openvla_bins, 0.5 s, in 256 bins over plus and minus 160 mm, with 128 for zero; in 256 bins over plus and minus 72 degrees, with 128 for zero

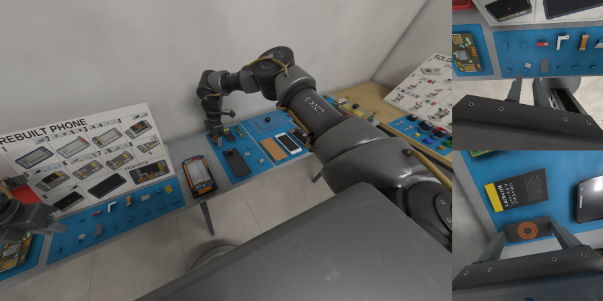R -54 -65 764, 0 64 76, 42 69 -58, 92. L -473 217 415, 0 64 77, 99 -12 11, 22. Base. Camera 563, 0 -64 -77

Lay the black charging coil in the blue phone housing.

119 133 96 128 128 128 210 128 128 128 128 128 128 52 128 128 128
